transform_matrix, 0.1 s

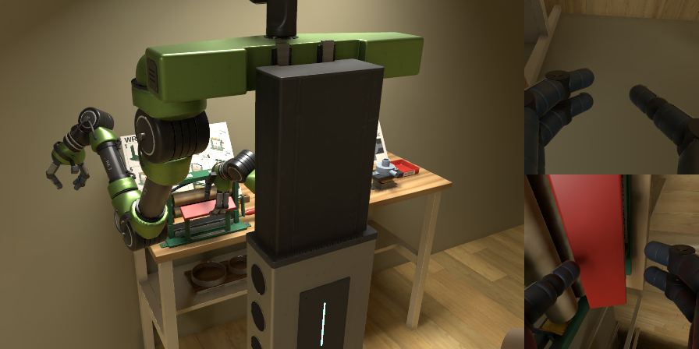R 461 -1 142, 36 20 -91, -93 0 -37, 53, tips 0 -35 145, 12 35 147, -12 35 146. L 609 401 231, 32 11 -94, 0 99 12, 30, tips 0 24 146, 12 -23 147, -12 -23 147. Base. Camera -818 486 840, 81 -43 -40, -46 -89 1
right matrix: 0.075 -0.929 0.362 0.461 -0.979 -0.001 0.202 -0.001 -0.188 -0.370 -0.910 0.142; gripper: 0.053; thumb: 0.000 -0.035 0.145; index: 0.012 0.035 0.147; middle: -0.012 0.035 0.146
left matrix: -0.948 -0.002 0.318 0.609 0.036 0.993 0.113 0.401 -0.316 0.118 -0.941 0.231; gripper: 0.030; thumb: 0.000 0.024 0.146; index: 0.012 -0.023 0.147; middle: -0.012 -0.023 0.147
base: 0.000 0.000 0.000

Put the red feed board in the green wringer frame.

right matrix: 0.076 -0.929 0.363 0.445 -0.980 -0.001 0.201 -0.001 -0.187 -0.371 -0.910 0.132; gripper: 0.054; thumb: 0.000 -0.036 0.145
left matrix: -0.948 -0.002 0.318 0.609 0.036 0.993 0.113 0.400 -0.316 0.119 -0.941 0.231; gripper: 0.029; middle: -0.012 -0.022 0.147
